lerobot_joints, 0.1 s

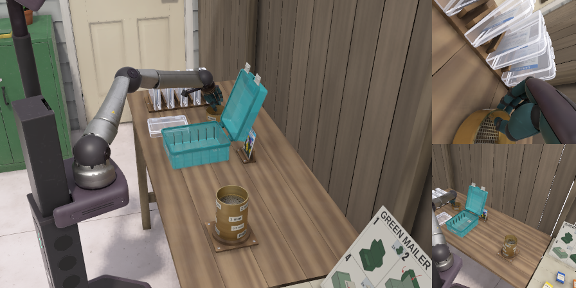R joints -45 72 -54 52 -92 -46 89, 736 347 36, 36 -14 -92, 36 93 0, 10, tips 15 33 124, 21 58 125, 4 59 125, -13 59 121, -28 60 110. Torso joints 645. Base. Camera -308 -1398 1117, 44 72 -53, 86 -51 0
{"j1.pos": -45.3, "j2.pos": 71.9, "j3.pos": -54.3, "j4.pos": 51.5, "j5.pos": -92.0, "j6.pos": -45.9, "j7.pos": 89.4, "grip.pos": 11, "thumb_x.pos": 15.4, "thumb_y.pos": 33.0, "thumb_z.pos": 124.0, "index_x.pos": 20.6, "index_y.pos": 57.9, "index_z.pos": 125.4, "middle_x.pos": 3.7, "middle_y.pos": 58.8, "middle_z.pos": 125.3, "ring_x.pos": -12.8, "ring_y.pos": 59.1, "ring_z.pos": 121.4, "little_x.pos": -28.0, "little_y.pos": 60.2, "little_z.pos": 109.5, "t1.pos": 645.0, "forward.pos": 0.0, "left.pos": 0.0, "turn_left.pos": 0.0}

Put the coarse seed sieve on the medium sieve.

{"j1.pos": -45.4, "j2.pos": 72.0, "j3.pos": -54.1, "j4.pos": 51.8, "j5.pos": -91.7, "j6.pos": -45.5, "j7.pos": 89.0, "grip.pos": 3, "thumb_x.pos": 15.4, "thumb_y.pos": 35.4, "thumb_z.pos": 124.0, "index_x.pos": 20.6, "index_y.pos": 53.3, "index_z.pos": 125.3, "middle_x.pos": 3.7, "middle_y.pos": 53.6, "middle_z.pos": 125.3, "ring_x.pos": -12.8, "ring_y.pos": 54.0, "ring_z.pos": 121.5, "little_x.pos": -27.6, "little_y.pos": 54.0, "little_z.pos": 109.6, "t1.pos": 645.1, "forward.pos": 0.0, "left.pos": 0.0, "turn_left.pos": 0.0}
